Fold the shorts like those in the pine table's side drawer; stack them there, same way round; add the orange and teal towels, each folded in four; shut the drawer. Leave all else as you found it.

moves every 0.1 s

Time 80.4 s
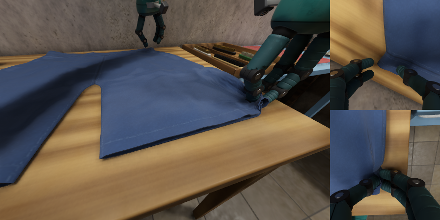C541 R541526292500600500596500529000t500484644i512499645m488499645e615477284 L485520384498596526420514441038t500528646i512473646m488473647e443468308 E500540

L500500500496538508500
L500500500497528506500
L500500501499515504500
hold
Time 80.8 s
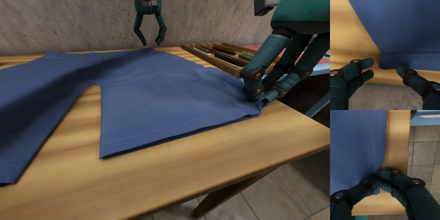C541 R541526292500600500596500529000t500484644i512499645m488499645e615477284 L485520384499597524404506472038t500528646i512473646m488473647e444467308 E500540

hold
hold
L499506499
L499511499
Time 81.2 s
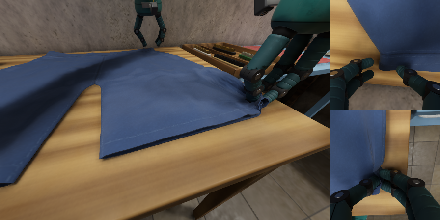C541 R541526292500600500596500529000t500484644i512499645m488499645e615477284 L485521383499597524404506471038t500528646i512473646m488473647e444468308 E500540

L498514499e496504500
L498513499
L498508500
hold
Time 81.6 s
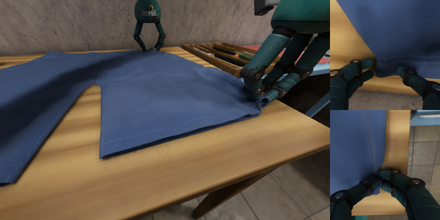C541 R541525292500600500596500529000t500484644i512499645m488499645e615477284 L484525383499597524404506471038t500528646i512473646m488473647e442469308 E500540

L500501500
hold
hold
L500502501
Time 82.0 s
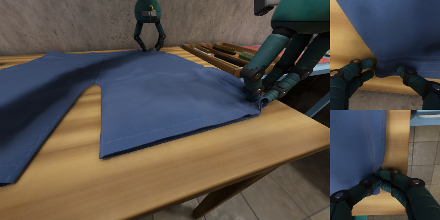C541 R541525292500600500596500529000t500484644i512499645m488499645e615477284 L484525383499597524404506471038t500528646i512473646m488473647e442469308 E500540

L500503501
hold
L500503501
hold
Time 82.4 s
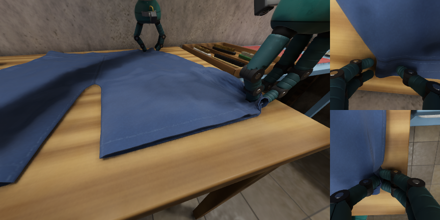C541 R541525292500600500596500529000t500484644i512499645m488499645e615477284 L484526383499597524404506471038t500528645i512473646m488473647e443469308 E500540

L500504501
hold
hold
hold
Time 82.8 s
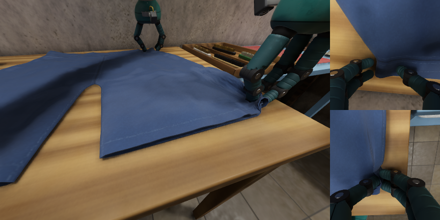C541 R541526292500600500596500529000t500484644i512499645m488499645e615477284 L484526383499597524404506471038t500528645i512473646m488473647e443469308 E500540

Lt500496500i500504500m500505500
L500503501500500499500
L500503501500500498500t500496500i500504500m500505500
Lt500496500i500504500m500505500
